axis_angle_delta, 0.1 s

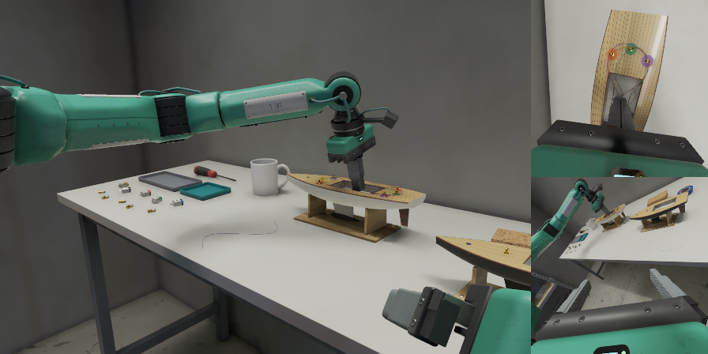R 608 -66 975, -2 90 -43, 89 -18 -42, 110. L 660 591 901, 19 11 -98, -69 -70 -21, 0. Camera 477 -300 1153, -2 97 -25, 100 1 -4

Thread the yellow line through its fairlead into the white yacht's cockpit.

right position: 0.0 0.0 0.0; rotation: 0.74 -0.68 0.01 0.1
left position: 0.6 -0.6 -0.8; rotation: -0.62 -0.78 0.06 0.1; gripper: 0.5
